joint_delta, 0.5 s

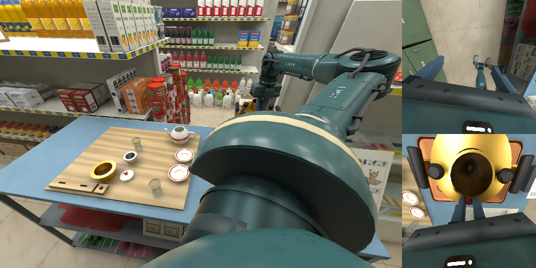R joints 64 121 -79 73 -74 83 9, 108 -737 1045, 0 1 -100, -84 -55 0, 17. L joints -34 126 35 95 118 -84 24, 452 369 1133, 0 0 -100, 0 -100 0, 110. Torso joints 443. Base. Head -63 38. Camera 69 -77 1383, 36 -70 -62, -89 -46 0

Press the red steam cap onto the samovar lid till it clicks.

R503494486494502488497492 L500502501500501500502500 B500500500 E501500
